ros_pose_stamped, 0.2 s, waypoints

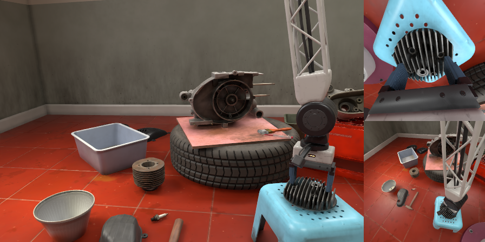R 448 187 256, 0 0 -100, 93 36 0, 82. Camera 65 881 643, 79 -55 -27, -58 -82 -3
pose: {position: {x: 0.4477, y: 0.1871, z: 0.2562}, orientation: {x: -0.564, y: -0.826, z: 0.000, w: 0.000}}
gripper: {position: 0.0819}

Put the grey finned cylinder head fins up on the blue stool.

pose: {position: {x: 0.4477, y: 0.1872, z: 0.2545}, orientation: {x: -0.565, y: -0.825, z: 0.001, w: 0.000}}
gripper: {position: 0.0719}
